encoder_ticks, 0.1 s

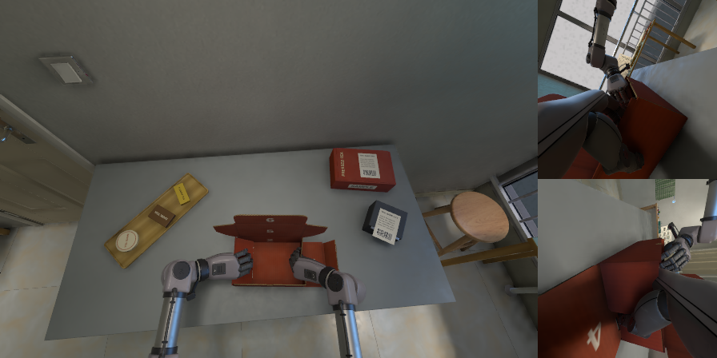R joints -20 -6 101 46 -58 -134, 354 -111 21, 68 8 -73, -13 99 -1, 0, tips 15 40 123, 21 53 126, 5 51 125, -11 49 121, -28 47 109. L joints -15 2 102 65 -74 -117, 334 94 57, 43 -38 -82, 18 93 -33, 44, tips 16 -12 124, 23 -72 125, 5 -71 125, -13 -68 122, -33 -69 109. Torso joints 592. Base. Head 0 63. Camera 224 0 905, 45 0 -89, 0 -100 0
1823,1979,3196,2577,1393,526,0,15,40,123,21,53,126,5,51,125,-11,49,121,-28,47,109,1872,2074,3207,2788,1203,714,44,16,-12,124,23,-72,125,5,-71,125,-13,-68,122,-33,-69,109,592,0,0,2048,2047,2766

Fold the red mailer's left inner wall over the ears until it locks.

1819,1990,3177,2611,1411,489,0,19,68,110,19,33,117,5,43,121,-11,47,120,-28,47,109,1857,2078,3193,2823,1251,613,35,15,-18,124,23,-66,125,5,-67,125,-13,-64,122,-32,-65,109,591,0,0,2048,2048,2766
